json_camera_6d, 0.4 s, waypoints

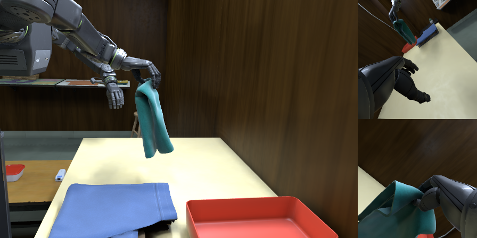R -86 -102 955, 42 87 27, 89 -45 6, 4, tips 9 35 103, 17 51 106, 3 52 106, -11 46 103, -23 46 92. L -310 -58 1434, 6 100 5, -49 -1 87, 66, tips 12 0 104, 17 -79 105, 3 -79 105, -11 -79 103, -23 -79 90. Base. Camera 454, 4 -97 -23
{"right": {"position": [-0.086, -0.102, 0.955], "rotation": [-0.170, -0.217, 0.961, 0.890, -0.452, 0.056], "gripper": 0.004, "thumb": [0.009, 0.035, 0.103], "index": [0.017, 0.051, 0.106], "middle": [0.003, 0.052, 0.106], "ring": [-0.011, 0.046, 0.103], "little": [-0.023, 0.046, 0.092]}, "left": {"position": [-0.310, -0.058, 1.434], "rotation": [-0.872, 0.074, -0.484, -0.486, -0.011, 0.874], "gripper": 0.066, "thumb": [0.012, 0.000, 0.104], "index": [0.017, -0.079, 0.105], "middle": [0.003, -0.079, 0.105], "ring": [-0.011, -0.079, 0.103], "little": [-0.023, -0.079, 0.090]}, "base": [0.000, 0.000, 0.000]}

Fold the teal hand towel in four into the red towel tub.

{"right": {"position": [-0.084, -0.100, 0.949], "rotation": [-0.168, -0.223, 0.960, 0.891, -0.451, 0.051], "gripper": 0.000, "thumb": [0.018, 0.069, 0.080], "index": [0.017, 0.027, 0.094], "middle": [0.004, 0.039, 0.099], "ring": [-0.009, 0.040, 0.100], "little": [-0.023, 0.046, 0.092]}, "left": {"position": [-0.308, -0.059, 1.429], "rotation": [-0.872, 0.075, -0.484, -0.486, -0.012, 0.874], "gripper": 0.066, "thumb": [0.012, 0.000, 0.105], "index": [0.017, -0.079, 0.105], "middle": [0.003, -0.078, 0.105], "ring": [-0.011, -0.079, 0.103], "little": [-0.023, -0.080, 0.090]}, "base": [0.008, -0.077, 0.000]}
